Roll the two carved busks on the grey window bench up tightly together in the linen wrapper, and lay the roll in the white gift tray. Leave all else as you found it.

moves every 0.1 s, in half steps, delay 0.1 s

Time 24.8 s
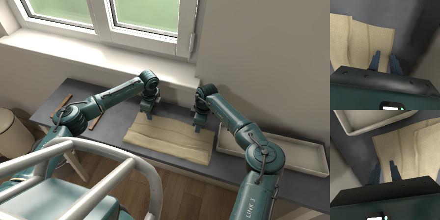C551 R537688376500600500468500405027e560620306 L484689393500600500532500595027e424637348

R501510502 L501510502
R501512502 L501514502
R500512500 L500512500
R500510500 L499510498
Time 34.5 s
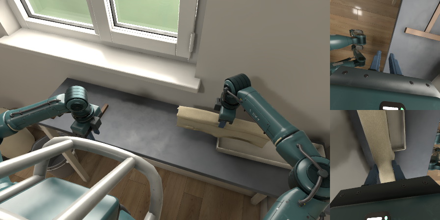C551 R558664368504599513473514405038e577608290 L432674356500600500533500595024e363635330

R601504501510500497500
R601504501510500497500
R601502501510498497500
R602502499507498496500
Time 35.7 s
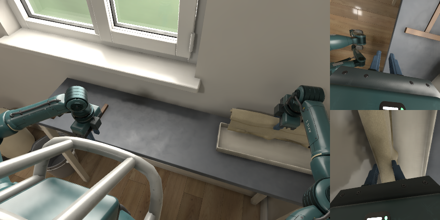C551 R609666367507597525475526407038e587616281 L432674356500600500533500595024e363635330

hold
hold
hold
hold
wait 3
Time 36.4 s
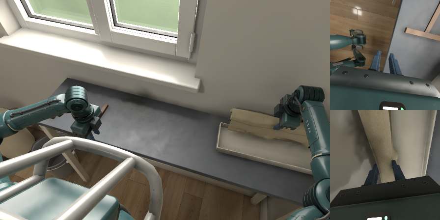C551 R609666367507597525475526407038e587616281 L432674356500600500533500595024e363635330

hold
hold
hold
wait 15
R499526496498500501500
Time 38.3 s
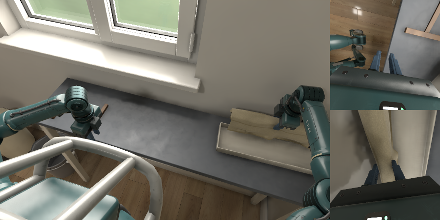C551 R609666367507597525475526407038e587616281 L432674356500600500533500595024e363635330

R497554490494500502500
R496562478485500505500
R493556469479500506500
R489552462475500507500
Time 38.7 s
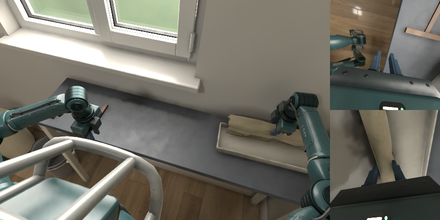C551 R608675365505598519474520405038e587619282 L433674356500600500533500595024e363635330

R489550457475500506500e494512508
R488542460482500503500e504504499
R490530467490500503500e511508488
R495522476494500502500e509506487
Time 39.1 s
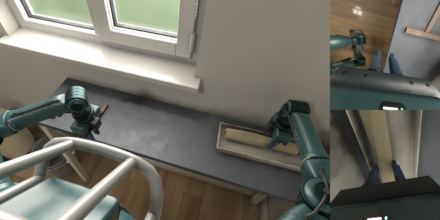C551 R606686356501600502474502403038e586622283 L432674356500600500533500595024e363635330

R495516485498500501515
R496508493
hold
hold
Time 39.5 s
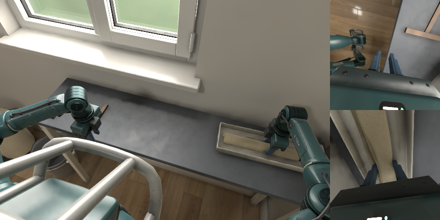C551 R605690353500600500474500403052e588623280 L433674356500600500533500595024e363635331

R500500500
hold
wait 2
R500466500
R499430498
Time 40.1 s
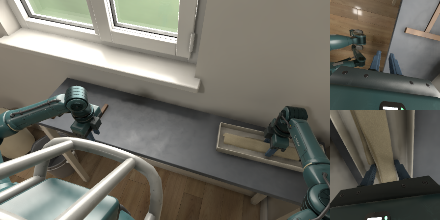C551 R605689352500600500474500403053e588622280 L432674356500600500533500595024e363635331

R497418490
R494424481500500500512
R490432467
R487438456498500501517
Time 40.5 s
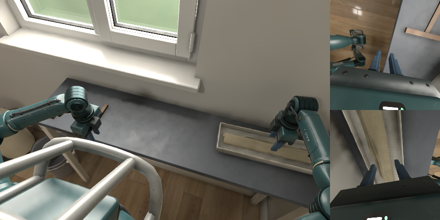C551 R604672350500600500474500403058e591615274 L432674356500600500533500595024e363635331

R487452456
R487468464
R492486479
R498496494500500500500
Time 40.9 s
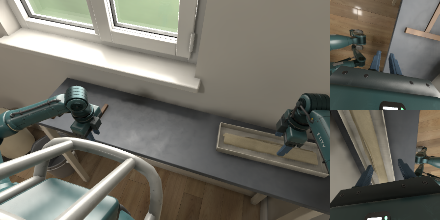C551 R601663341500600500474500403070e593612267 L432674356500600500533500595024e363635331

R500500500
hold
hold
hold
